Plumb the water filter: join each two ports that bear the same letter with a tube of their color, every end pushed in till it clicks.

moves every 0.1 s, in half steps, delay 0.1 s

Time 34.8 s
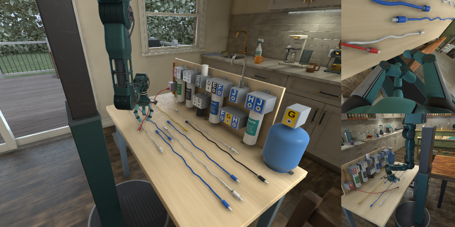C528 R459627463512572432512431429034t500529607i520512653m480512653e448577424

R458548526504484501500
R456552528506482502500
R464554519506486502500
R476552512504490501500
R489544503
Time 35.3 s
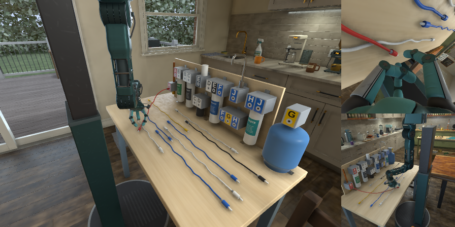C528 R451639468520574436521433429034t500529607i520512653m480512653e449577427

R498534499
R501518498
R500506500
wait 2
Ri492495500m508495500
Ri479488492m521488492
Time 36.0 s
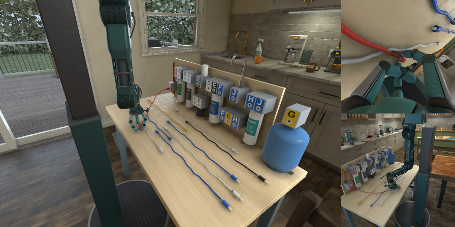C528 R450644468520575436522434428034t500529607i520512653m480512653e449577428

Ri479488491m521488491
Ri477486485m524486484
Ri477486483m524486483
hold
Rm523487484
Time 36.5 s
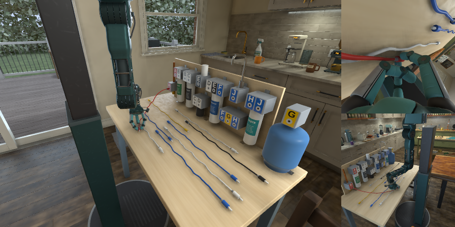C528 R450643468520575436521433429022t500529607i512507651m487507652e449577428

hold
hold
Ri478488485
hold
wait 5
R501474502500498500500
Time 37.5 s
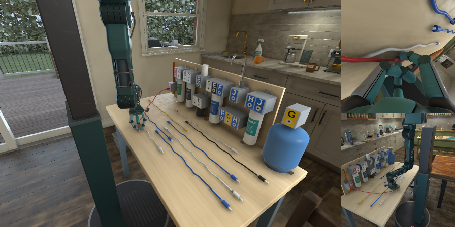C528 R450643468520575436522433429022t500529607i511506650m487508652e449577428

R506444510501494498500
R515430531502482494500
R524430552502470492500
R529434563504464491500
R530436568505462489500
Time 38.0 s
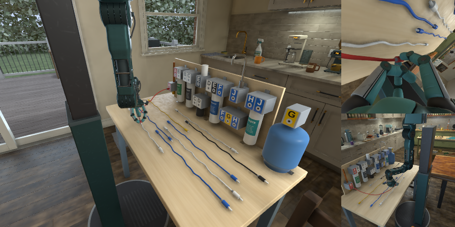C528 R454629476531575442530434431022t500529607i511506650m487508652e448577433

R530438566505462489500
R530438566507462489500
R531442562508462492500
R532446560508462492500
R530450558508462492500
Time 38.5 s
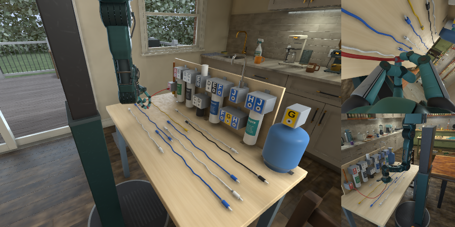C528 R463613493555574461546435440021t500529607i511506650m487508652e447576443

R531456554508462492500
R530462551508462492500
R531468547510462494500
R530472545510462494500
R530476543509462496500
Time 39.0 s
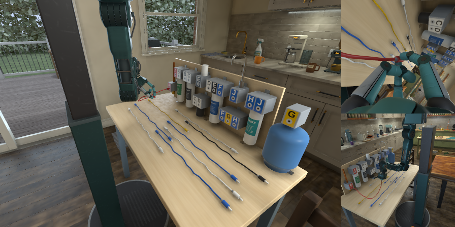C528 R471603508568573488561436453021t500529607i511506650m487508652e448576445

R530478543509462496500
R532478544511462497500
R534476544511462497500
R535474546511460499500
R536472551511460499500
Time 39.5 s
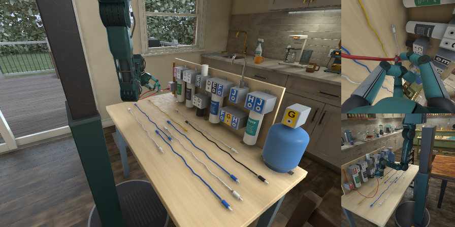C528 R479597520569570518572437470021t500529607i511506650m487508652e450576446

R538472553510462501500
R539468558510462501500
R542466561510462501500
R543464565510462503500
R543462565510462503500
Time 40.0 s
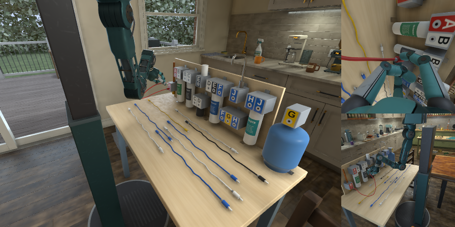C528 R489589535557568547579440491022t500529607i511506650m487508652e456574454

R542462563510464503500
R537468555509468504500
R528474544507476504500
R519482530503484503500
R510488517502490501500
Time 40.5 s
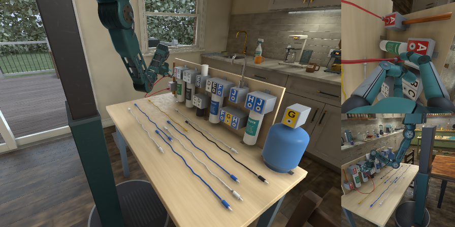C528 R498580551539565565581443509021t500529607i511506650m487508652e465568465

R504494507
R501498502
hold
hold
hold
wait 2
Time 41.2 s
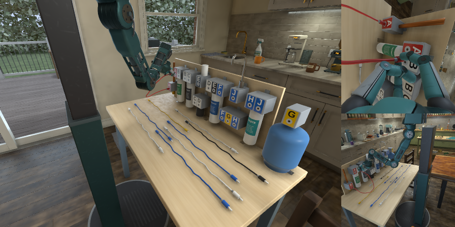C528 R498580552537565566581442511022t500529607i511506650m487508652e466568466

R498506508
R497510518499498502500
R499514527
R501514529
R502512525500498500500
R505508520
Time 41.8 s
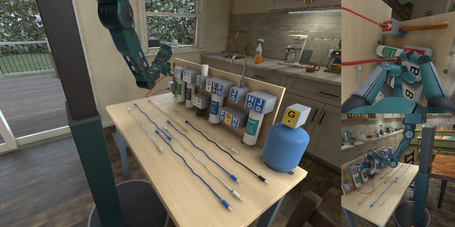C528 R498583557536565566581443512021t500529607i511506650m487508652e467566469

R509504513
R510500509
R511500505
R511500505
R509500504
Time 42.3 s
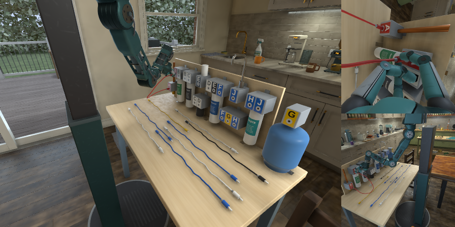C528 R501583560536565567581443512022t500529607i511506650m487508652e468565471

R507500506
hold
hold
hold
hold
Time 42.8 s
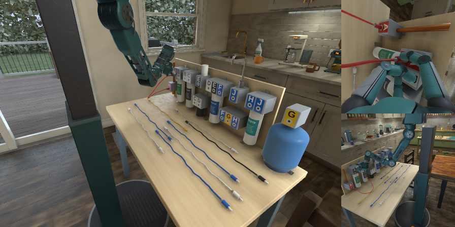C528 R502583561536565567581443512021t500529607i511506650m487508652e469564471

R502500501
R507500504
R514500508
R520500511
R521500514
R523500514
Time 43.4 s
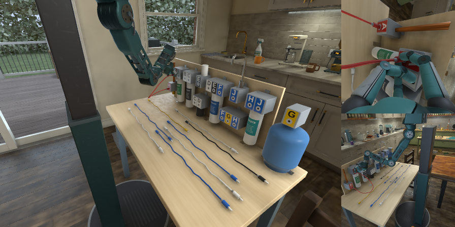C528 R503583562535566567581443513021t500529607i511506650m487508652e470563473

R525500515
R523500514
R518500511
R513500507
R507500504
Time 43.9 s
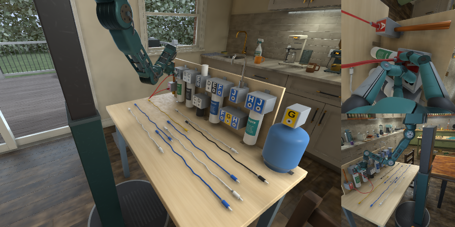C528 R504583562535566566581443513021t500529607i511506650m487508651e471562473

R502500501
R498500499
R499500498
hold
hold
hold
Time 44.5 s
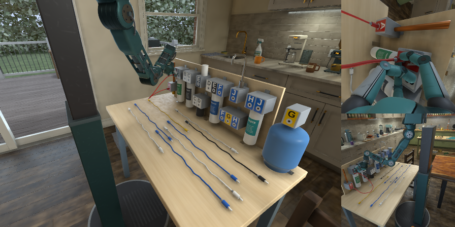C528 R504583562536565567581443512021t500529607i511506650m487508651e470563472

hold
hold
R499500498
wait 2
Ri508505500m497502500
Ri512507499m496503500
Ri512507498m495503500
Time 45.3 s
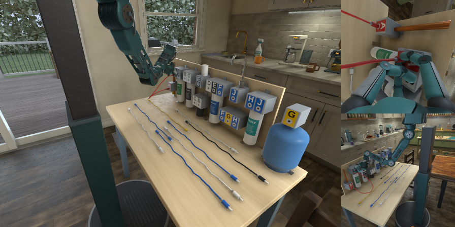C528 R504584562536565567581443512029t500529607i518510649m484509651e470563472

Rm496502500
Ri498499502m500500501
Ri494497503m502499501
Ri493496503
R500500500m502499500
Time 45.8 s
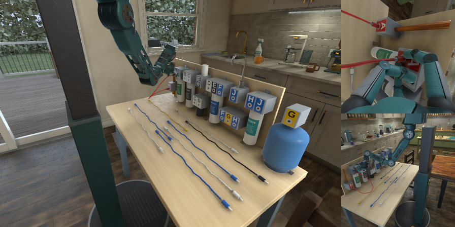C528 R504584562536565567581443512029t500529607i518510652m483510653e470563472

hold
hold
hold
hold
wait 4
R498478483
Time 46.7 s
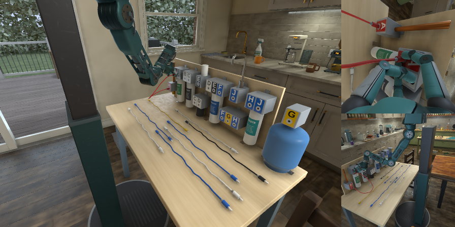C528 R504584562536565567581443512027t500529607i516509652m484509652e470563472

R494464461500498500500
R488484435502488494500
R484522417503478488500
R482550411504472485500
R482560412504470485500
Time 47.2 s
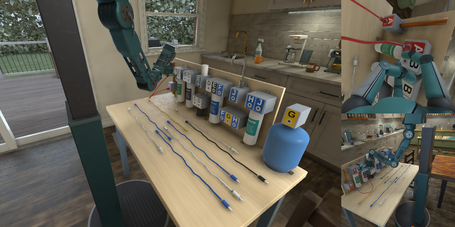C528 R501584546531562572575438521027t500529607i516509652m484509652e466570459

R485562424504468485500
R490558437502466486500
R496554451498464485500
R498552460495464486500
R500548469493464486500
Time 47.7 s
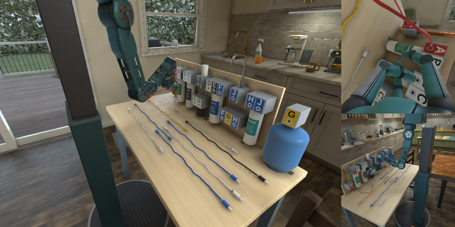C528 R498599530515558580557429541027t500529607i516509652m484509652e460575444

R502544476493466486500
R505540483493466486500
R506540485494466484500
R509540488494466484500
R513540489494466484500
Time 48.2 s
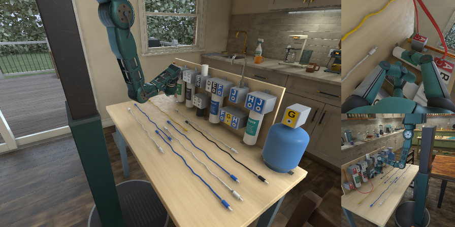C528 R499610525498562579531425559027t500529607i516509652m484509652e461575443

R519538492494466484500
R522538495494466484500
R525538498496466484500
R529538499496466484500
R532538502494466484500
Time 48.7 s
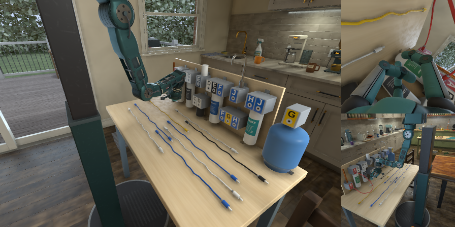C528 R505621524482566573498426567027t500529607i516509652m484509652e467573448

R534538503494466484500
R536534505495468486500
R534530505495474488500
R528522505497480489500
R518516503498486491500
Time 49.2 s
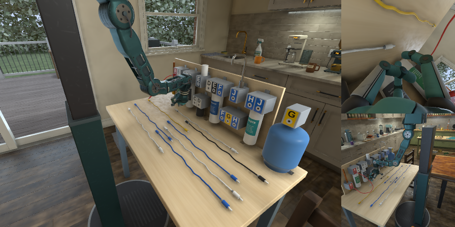C528 R512628525473571565475430567027t500529607i516509652m484509652e475569455

R510510501499492496500
R504504501501496498500
hold
R500500500
R500500500
hold
R499504502
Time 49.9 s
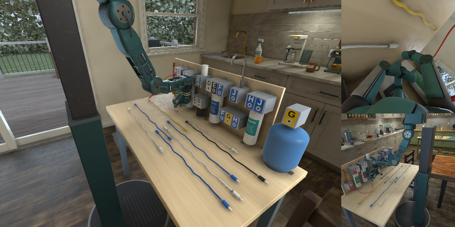C528 R514630525472572564471430565027t500529607i516509652m484509652e476569456

R497522505
R493540511
R495550513500502500500
R497550512
R498542506
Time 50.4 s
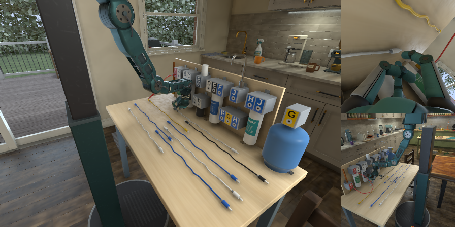C528 R513638527472571564472430566027t500529607i516509652m484509652e478567458

R497532503
R499518502
hold
hold
Ri490494499
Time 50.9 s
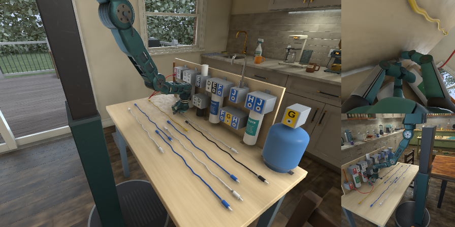C528 R512644528472571564472430566027t500529607i516509652m485509652e479566460

Ri481489490m507496500
Ri478487487m520488489
R500502500498500499500i479488485m521488488
Ri482490487m521488487
hold
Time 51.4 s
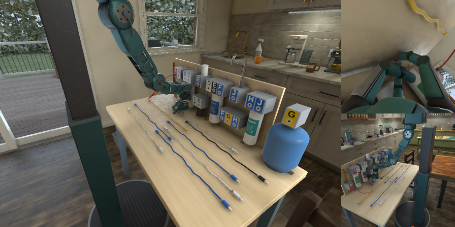C528 R512643528472572564472430566022t500529607i510506651m486508653e479566460

Ri482490488
hold
Rm520488487
Ri483490489
hold
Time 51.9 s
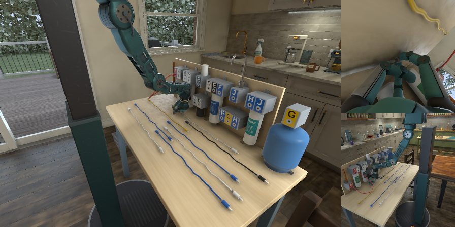C528 R512643528472572564471430566022t500529607i511506651m486508653e479566460

hold
hold
R501492498e500490500
R501476498e500474500
R500458500e499462498
R498450499e497460497
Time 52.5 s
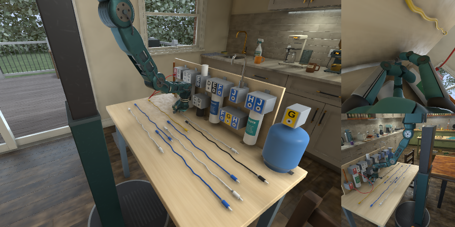C528 R513640528472572564472431566022t500529607i511506651m486508652e479562460

R498448499e497460497
R500454500e498458499
R500470500e503454503
Re505470505
hold
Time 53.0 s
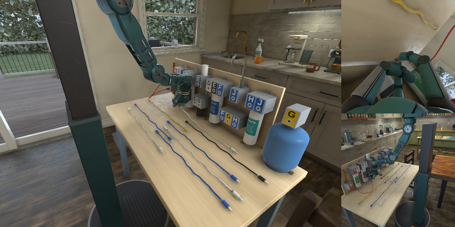C528 R512629528472572564471431566022t500529607i511506651m486508652e479551460

hold
hold
hold
R492488498499510502500
R485478496497520503500
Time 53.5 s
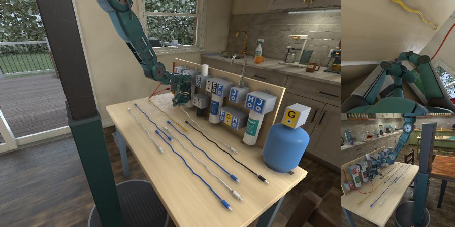C528 R512629528473572564472431566022t500529607i511506651m486508652e478552459

R475470493497528505500
R472464495498534506500
R470460494498536508500
R472460497497536510500
R473458499497536510500
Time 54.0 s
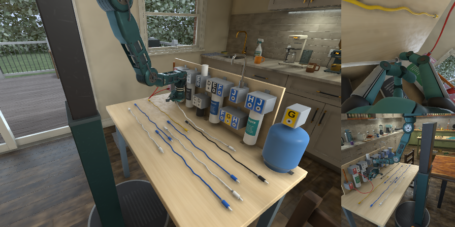C528 R506621527487573567495432573022t500529607i511506651m486508652e468558452

R475458502499536510500
R476456506500536508500
R477456510500536508500
R478456513501536511500
R481454518501536511500
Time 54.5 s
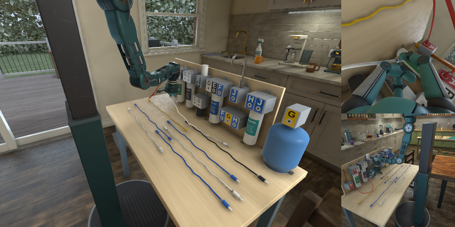C528 R500609528504573568524433570022t500529607i511506651m486508652e462560449

R482452522504536509500
R485450527504536509500
R487452528504536509500
R493450527504536509500
R499450527506536510500
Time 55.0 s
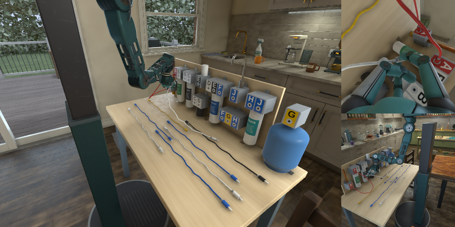C528 R497597534520572566550434556022t500529607i511506651m486508652e461559451

R506452526506538510500
R510452525506538508500
R515454522506536508500
R520458520506532508500
R520462518505528505500
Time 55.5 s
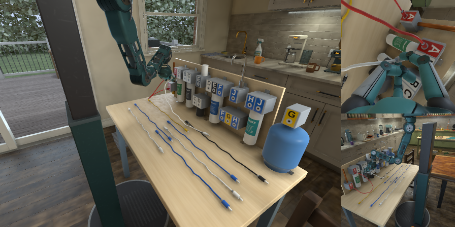C528 R499585540536571560570437533022t500529607i511506651m486508652e463557458

R519470513503522503500
R514480510503516503500
R509488504502510501500
R506494502
R502498501500502500500
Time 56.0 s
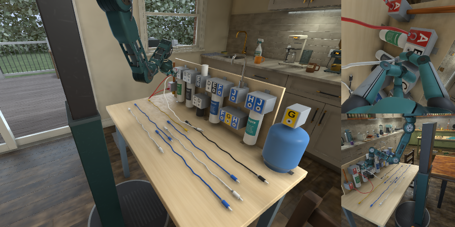C528 R503579543543571556576438520022t500529607i511506651m486508652e464556461

hold
hold
hold
hold
R498506508499504502500
R497512518499508504500
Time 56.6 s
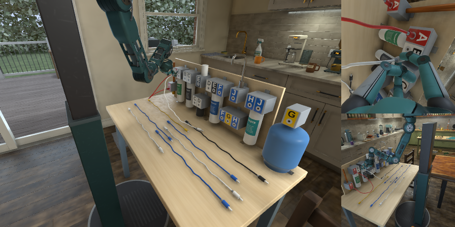C528 R504579543543571556576438519022t500529607i511506651m486508652e465556462

R497516526497512503500
R497516528497512505500
R500514525499510504500
R504510518499506504500
R507504512499504502500
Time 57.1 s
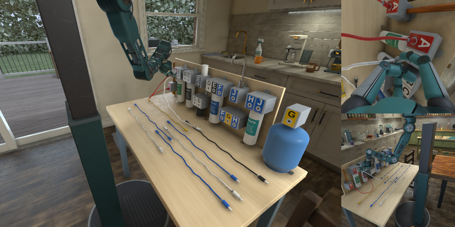C528 R503583549546573550580441513022t500529607i511506651m486508652e465553466

R508500508
R511500507
R511500505
R513500507
R513500507
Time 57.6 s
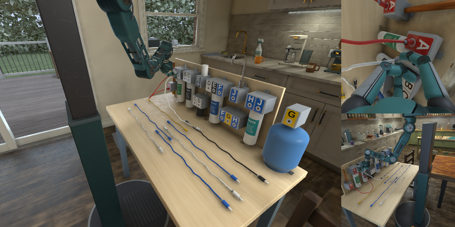C528 R506583551546574550580442513022t500529607i511506651m486508652e467552468

R516500508
R524500512
R528500518
R530500518
R527500515
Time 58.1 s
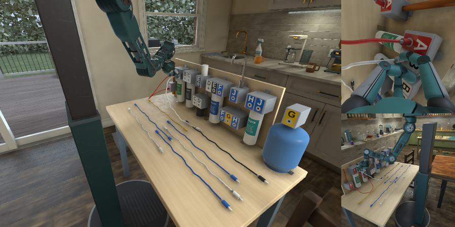C528 R509583553545574550580442513022t500529607i511506651m486508652e469550471

R520500511
R513500507
R507500504
R502500501
R497500497
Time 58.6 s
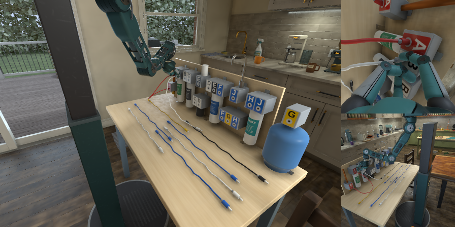C528 R509583553545574550580442513022t500529607i510506651m486508652e469550471

hold
hold
R499500498
hold
Ri508505500m497502501
Ri513507499m496502501
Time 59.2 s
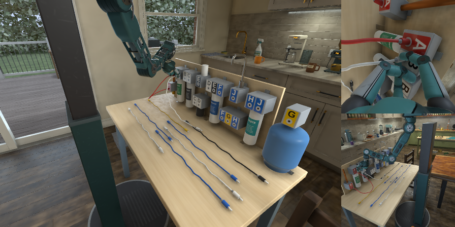C528 R509583553546574550580441513022t500529607i511506651m486508652e468551470

Ri512507498m495503501
hold
Ri498499502m501500500
Ri494497503
Rm503498500
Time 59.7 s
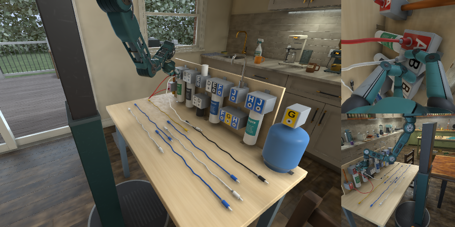C528 R509583553546574550580442513032t500529607i520512652m483510653e468551470

hold
R500500500i498499500m501499499
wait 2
Rm501499499
hold
R498488493i499500500m502499500
R493464480m503499500
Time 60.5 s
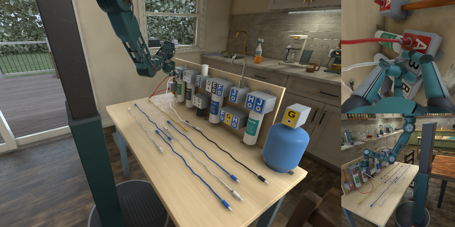C528 R509583553546574550580442513027t500529607i516509652m484509652e468551470

R498462454498508499500m502499500
R509482428495520497500m500500501
R517508411493530494500m499501500
R523522405493536494500
R527532406491538496500
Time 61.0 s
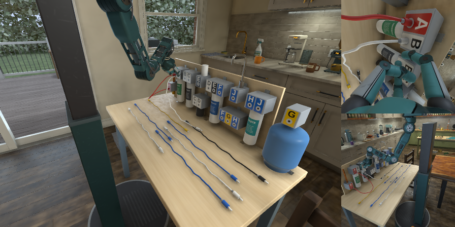C528 R511580534556574538580439500026t500529607i515509652m485508652e465556460

R529538406491536496500
R530544411489536495500
R531552413488536497500
R531558419488534497500
R532566424488532499500
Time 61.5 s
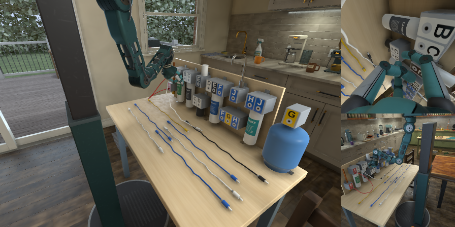C528 R518590513566574514575437483026t500529607i515509652m485509652e460560449

R533572428488532499500
R535574429487534501500
R535574431487534501500
R535572431487534501500
R533570428489534501500
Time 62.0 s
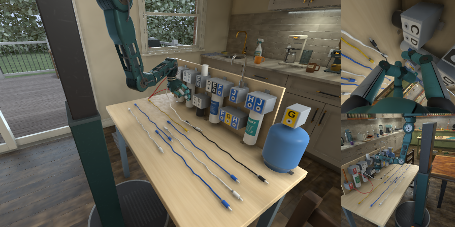C528 R527609493566574486568434468026t500529607i515509652m485509652e460561445

R533568428489534501500
R532564432489532501500
R530558440491530502500
R525548451493526502500
R518536463494518500500
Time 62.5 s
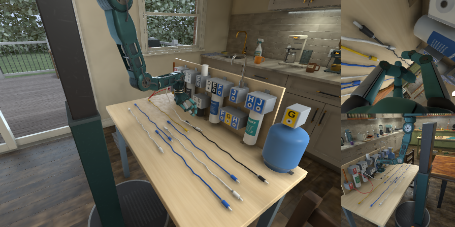C528 R536626475557573461558431456026t500529607i515509652m485509652e466560446

R510522478496512501500
R505510489
R501504496
hold
R500500500
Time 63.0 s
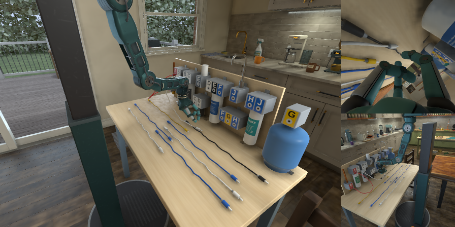C528 R537630470553572455555430454026t500529607i515509652m485509652e468559447

hold
hold
R505520495505500505500
R509540490508498508500
R511550488506498508500
R508548492505498505500
